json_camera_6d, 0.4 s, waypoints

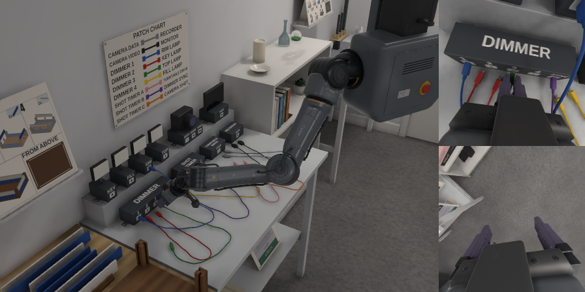R 809 -243 2268, 0 86 51, 88 -24 40, 94. L -222 219 1763, -54 49 69, 53 -44 73, 11. Base. Camera 1126, 0 -86 -51
{"right": {"position": [0.809, -0.243, 2.268], "rotation": [-0.467, -0.450, 0.761, 0.884, -0.240, 0.401], "gripper": 0.094}, "left": {"position": [-0.222, 0.219, 1.763], "rotation": [-0.652, -0.758, 0.022, 0.531, -0.436, 0.727], "gripper": 0.011}, "base": [0.000, 0.000, 0.000]}

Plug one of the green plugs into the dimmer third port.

{"right": {"position": [0.809, -0.243, 2.268], "rotation": [-0.467, -0.450, 0.761, 0.884, -0.240, 0.401], "gripper": 0.094}, "left": {"position": [-0.239, 0.209, 1.769], "rotation": [-0.634, -0.773, 0.003, 0.532, -0.434, 0.727], "gripper": 0.000}, "base": [0.000, 0.000, -0.001]}
